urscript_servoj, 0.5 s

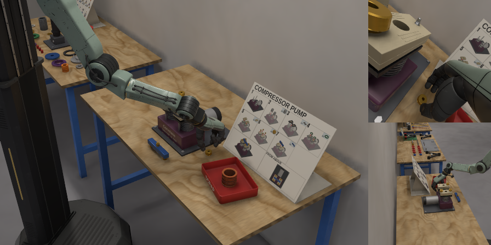R joints -1 23 56 35 -61 -69, 651 124 51, 0 0 -100, 54 84 0, 38, tips 19 27 148, 31 84 149, 8 85 149, -13 49 80. Torso joints 829. Base. Camera 1029 -1315 1103, -27 80 -54, 95 31 -1
servoj([-0.0196, 0.4005, 0.9721, 0.6094, -1.0601, -1.1969])
rq_move(171)
set_thumb([0.019, 0.027, 0.148])
set_index([0.031, 0.084, 0.149])
set_middle([0.008, 0.085, 0.149])
set_ring([-0.013, 0.049, 0.080])
set_torso([0.829])
set_base([0.000, 0.000, 0.0000])

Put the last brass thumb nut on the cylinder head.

servoj([-0.0175, 0.4356, 0.8375, 0.6453, -0.9809, -1.2662])
rq_move(189)
set_thumb([0.019, 0.033, 0.148])
set_index([0.031, 0.079, 0.149])
set_middle([0.008, 0.079, 0.149])
